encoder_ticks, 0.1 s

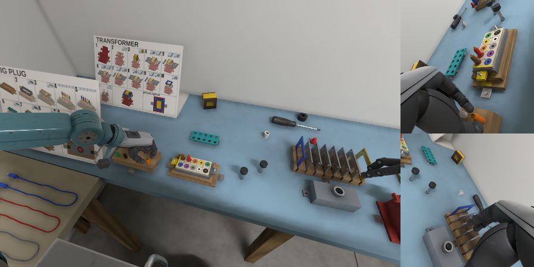R joints 60 93 -64 129 79 -46 10, 384 -335 194, 0 -1 -100, 87 50 0, 96, tips 15 -12 123, 21 106 124, 4 106 125. L joints 74 74 -99 115 67 -29 8, 413 285 64, 0 -1 -100, -76 65 0, 9, tips 15 -30 124, 15 -64 126, 6 -44 74. Torso joints 382. Base. Head 15 48. Camera 121 21 577, 65 17 -74, 26 -97 0
2730,3103,1321,3519,2952,1523,2162,96,15,-12,123,21,106,124,4,106,125,2884,2893,918,3355,2805,1713,2140,9,15,-30,124,15,-64,126,6,-44,74,382,0,0,2048,2219,2594

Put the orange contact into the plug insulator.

2730,3102,1321,3519,2952,1523,2163,96,15,-12,123,21,106,124,4,106,125,2867,2881,915,3339,2784,1728,2151,9,15,-30,124,15,-64,125,6,-44,74,382,0,0,2048,2219,2594
